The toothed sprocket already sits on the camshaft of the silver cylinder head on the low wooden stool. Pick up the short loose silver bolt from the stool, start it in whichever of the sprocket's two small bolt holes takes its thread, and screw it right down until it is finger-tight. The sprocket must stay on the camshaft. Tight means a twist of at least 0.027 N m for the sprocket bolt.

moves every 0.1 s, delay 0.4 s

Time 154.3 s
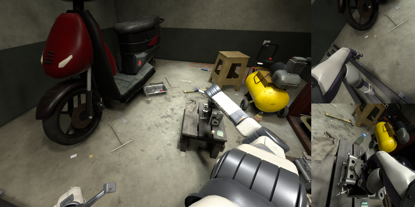C536 R595640423506600505571492570000t517535606i519556607m507544568r490540561l479539555e593599322 L441638287500600500569500427096t515512623i521394624m504394625r487393622l472396602e459644207

Rt501505498m500501498r500501498
R500500500t501503499i501498499
Rt501502499m500500501r499500500
R501500500500493500500t500501499i500499499m500500501r500500501
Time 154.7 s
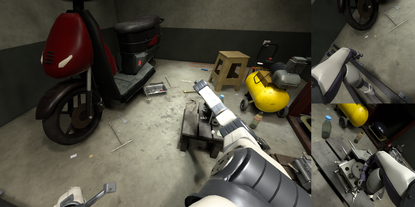C536 R594640423507600506599493510000t517535606i519555607m507544565r490542558l478541553e578599334 L441638287500600500569500427096t515512623i521394624m504394625r487393622l472396602e459644207

R501500501499474499500t500501500i500499500e529499481
R501500501497457498500t500499500i500501500m500500499
R501500501496447497500t500497501i500503500
R500500501496445498500r500500499
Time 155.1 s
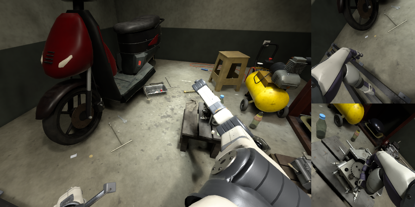C536 R594640422507600505599492507000t518535606i519556608m507545563r490542557l478542552e576599335 L441638287500600500569500427096t515512623i521394624m504394625r487393622l472396602e459644207

R500500502496445498500t499498500i499502500
R501500502498455498500
R501500501499474499500
hold
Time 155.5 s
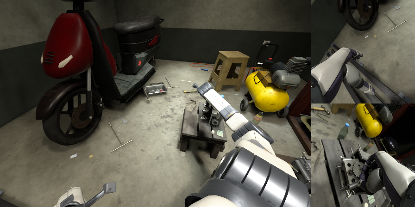C536 R595640423507600505584491554002t518534606i519557608m507545563r490542557l478542552e590598326 L440638287500600500569500427096t515512623i521394624m504394625r487393622l472396602e459644207

Rt500501500i500502500m500499503r500499502l500499501
R500500500501500500500m500500506r500499504l500500503
Rm500499507l500499503
Rm499500506
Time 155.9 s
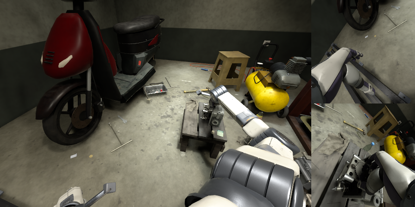C536 R595640423507600505538493592005t517532606i518559608m507545563r490542557l478542551e599596317 L441638287500600500569500427096t515512623i521394624m504394625r487393622l472396602e459644207

Rt500504500i500497500m499500506r500499506l501498506
Rt500505500i500495500
Rt501500500m500500502
Ri501495500
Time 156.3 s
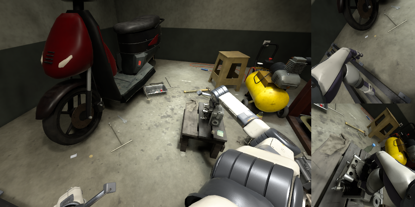C536 R595640423507600506537492593004t517533606i518561608m507544569r490541560l478541554e599597316 L441638287500600500569500427096t515512623i521394624m504394625r487393622l472396602e459644207

Ri501495500
Rt500500499i500500499
Rt500503498i500499498m500500499r500500499l500500499
Rt500506497i500496497m500500497r500500497l500500497
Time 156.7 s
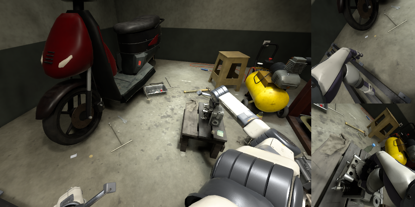C536 R595640423507600506537492593001t517534607i518557608m506543574r491540566l479539560e599597316 L441638287500600500569500427096t515512623i521394624m504394625r487393622l472396602e459644207

R500500500500501500500t501507497i501495497l501500497
R500500499501516501500t501503499i501497499m500500497r500500497
R500500499502536502500t500502500i500498500m500500497r499500497l501501497e487501516
R499501499503549503500m500500497
R500500499503554502500t500503499i500497498m500500497r500501497
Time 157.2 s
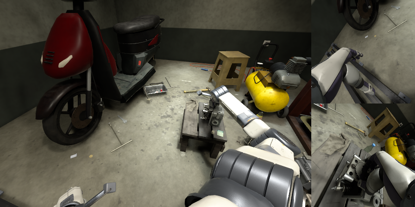C536 R595640423507600505537492592001t518534606i519555607m506543574r491540565l479539559e599597316 L441638287500600500569500427096t515512623i521394624m504394625r487393622l472396602e459644207

R499500498503555502500i501496498m500500497r500501498l500501498
R499500498503553502500t501504498i501496498m500500497r500501498
R499500499502536501500t501505498i501495498m500500497r500501498l500501498
R499500500501517500500t501506497i501495497m500501498r500501498
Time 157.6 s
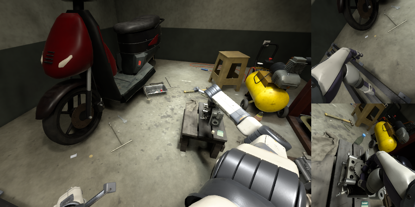C536 R595640423506600505571492570000t517535606i519555608m506544569r490540561l479540555e594597322 L441638287500600500569500427096t515512623i521394624m504394625r487393622l472396602e459644207

Rm500501498r500501498l500501498
Rt501507497i501494497
Rr499501499
R500500500499492500500t501504499i501496499r500501500
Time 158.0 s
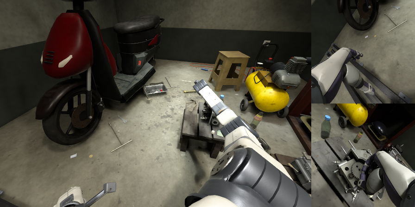C536 R594640422507600505599493510000t517535606i519555608m506544565r490541558l479541553e578598335 L441638287500600500569500427096t515512623i521394624m504394625r487393622l472396602e459643207

R501500501498474499500t500501500i500499500r500500501
R501500501497457498500t500498500i500502499l500500501
R501500501496448498500t500496501i499504499r500499500
R500500501496447498500t500496500
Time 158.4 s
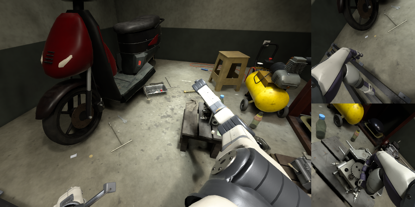C536 R594640422507600505600492506000t517535606i519554608m506545563r490542557l478542551e577598336 L441638287500600500569500427096t515512623i521394624m504394625r487393622l472396602e459644207

R500500502497447498500t500497500
R500500501498453498500
R501499501499472498500
hold
